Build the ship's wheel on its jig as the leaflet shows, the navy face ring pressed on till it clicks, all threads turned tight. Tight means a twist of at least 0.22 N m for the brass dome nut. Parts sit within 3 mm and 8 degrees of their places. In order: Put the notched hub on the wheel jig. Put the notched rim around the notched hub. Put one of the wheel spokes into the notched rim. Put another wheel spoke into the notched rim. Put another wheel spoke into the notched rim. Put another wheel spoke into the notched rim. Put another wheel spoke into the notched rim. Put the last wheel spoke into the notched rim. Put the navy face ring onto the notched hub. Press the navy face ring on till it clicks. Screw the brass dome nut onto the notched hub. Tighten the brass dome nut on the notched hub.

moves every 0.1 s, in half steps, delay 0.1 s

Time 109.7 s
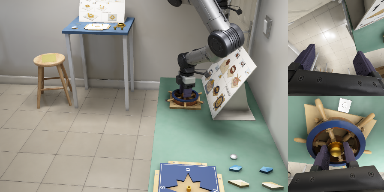C529 R553682582500600500549500413036e577590519 L605625668500600499438499422094e552592729

R499500502500392500500e505498504
R500500500500434500500
R500500500500478500500
hold
hold
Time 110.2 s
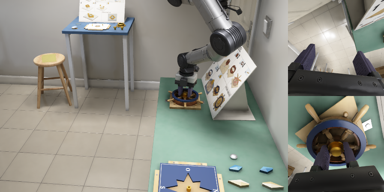C529 R552682582500600500591500458036e578590520 L605625668500600499438499422094e552592729

R500500500500500500464
hold
hold
hold
hold
hold
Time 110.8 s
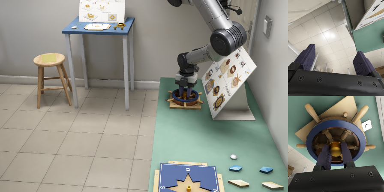C529 R552682582500600500591500458027e578590520 L605625668500600499438499422094e552592729

R499500502502508501500
R499500502502548501500
R499502502500592500500
R499502502500612500500
R499502502500614500500
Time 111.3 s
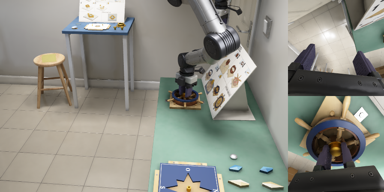C529 R552682582500600500553500415027e568593514 L605625668500600499438499422094e552592729

R499502502500614500500
R500502500500616500500
R500502500500616500500
R500502500500614500500
R500502500500614500500
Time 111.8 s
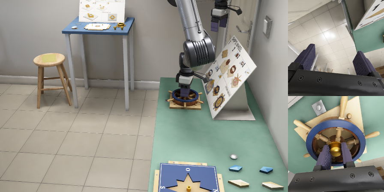C529 R552682582500600500449500414027e547599509 L605625668500600499438499422094e552592729

R500502500500614500500
R500502500500614500500
R498502499500614500500
R498502499500614500500
R498502499500614500500
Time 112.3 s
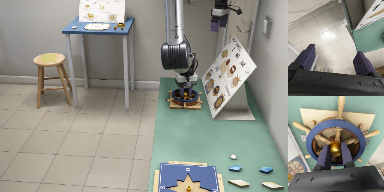C529 R553682582501600501400501506027e527603512 L605625668500600499438499422094e552592729

R498502499499614502500
R498502499499614502500
R498502499500614500500
R498502499500614500500
R497502500500614500500
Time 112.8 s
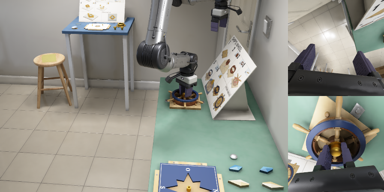C529 R553682582501600500459500591027e506605522 L605625668500600499438499422094e552592729

R497502500500614500500e432502560
R497502500500614500500
R497502500500614500500
R497502500500614500500
R499502502502614501500e450490594
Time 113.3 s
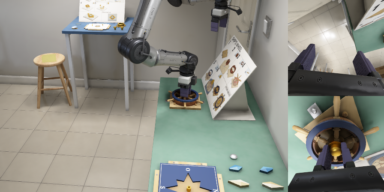C529 R553682582501600500562500578027e488604542 L605625668500600499438499422094e552592729

R499502502502616501500
R499502502500614500500e466484606
R499502502500614500500
R499502502500614500500e487480603
R499502502500614500500e498488557
